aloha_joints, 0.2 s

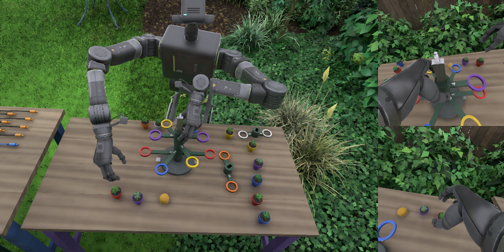R joints 114 24 -111 58 -72 40 -141, 735 -102 194, -1 42 -91, 100 1 0, 58, tips 15 10 124, 24 83 125, 6 84 125, -10 40 66, -21 39 59. L joints 109 40 -88 126 55 -86 125, 507 73 220, 23 -42 -88, -88 -47 -1, 57, tips 15 -11 124, 24 -83 126, 6 -83 126, -10 -41 63, -22 -40 56. Torso joints 177. Base. Camera 1155 214 998, -66 -11 -74, -24 97 7
[1.907, 0.692, -1.544, 2.192, 0.953, -1.496, 2.177, 0.60, 0.015, -0.011, 0.124, 0.024, -0.083, 0.126, 0.006, -0.083, 0.126, -0.010, -0.041, 0.063, -0.022, -0.040, 0.056, 1.982, 0.411, -1.942, 1.008, -1.261, 0.703, -2.452, 0.60, 0.015, 0.010, 0.124, 0.024, 0.083, 0.125, 0.006, 0.084, 0.125, -0.010, 0.040, 0.066, -0.021, 0.039, 0.059, 0.177, 0.000, 0.000, 0.000]

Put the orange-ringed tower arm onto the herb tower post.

[1.926, 0.730, -1.524, 2.222, 0.985, -1.505, 2.162, 0.61, 0.015, -0.011, 0.124, 0.024, -0.084, 0.126, 0.006, -0.083, 0.126, -0.010, -0.040, 0.064, -0.022, -0.040, 0.058, 1.983, 0.411, -1.942, 1.009, -1.261, 0.703, -2.451, 0.61, 0.015, 0.010, 0.124, 0.024, 0.083, 0.125, 0.007, 0.084, 0.125, -0.010, 0.041, 0.065, -0.021, 0.039, 0.059, 0.177, 0.000, 0.000, 0.000]
